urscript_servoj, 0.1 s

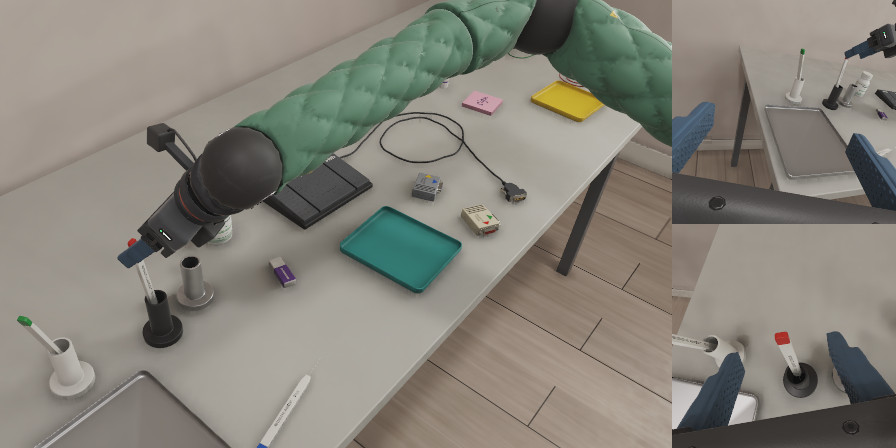R joints 109 10 -104 88 -114 64 -104, 906 198 192, 68 14 -72, 20 -98 0, 70. L joints -12 51 46 123 -84 57 -20, 598 602 213, 86 -47 -18, -47 -88 4, 110. Torso joints 500. Camera 412 586 729, 37 -66 -65, -85 -52 4
servoj([1.8978, 0.1770, -1.8100, 1.5277, -1.9923, 1.1177, -1.8167]) # right
rq_move(93) # right
servoj([-0.2076, 0.8914, 0.8034, 2.1393, -1.4581, 0.9996, -0.3560]) # left
rq_move(0) # left
set_torso([0.500])

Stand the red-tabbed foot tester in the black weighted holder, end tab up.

servoj([1.9467, 0.1971, -1.7954, 1.5759, -1.9534, 1.1473, -1.8096]) # right
servoj([-0.2074, 0.8923, 0.8041, 2.1394, -1.4578, 1.0001, -0.3548]) # left
set_torso([0.499])
